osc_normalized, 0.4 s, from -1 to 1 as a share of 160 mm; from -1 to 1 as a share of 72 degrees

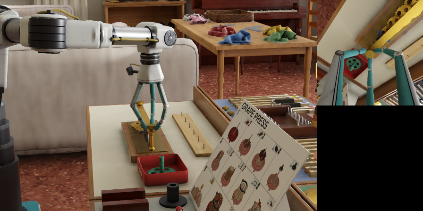R 501 -404 115, 0 0 -100, 99 13 0, 25, tips 0 -20 200, 16 9 200, -17 9 200. Camera 84 -1965 616, 26 93 -26, 96 -28 -2

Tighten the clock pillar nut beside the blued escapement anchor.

[0.000, 0.000, 0.000, 0.001, 0.001, -0.489, 0.91, 0.000, 0.050, -0.011, -0.044, -0.021, -0.015, 0.043, -0.025, -0.015]
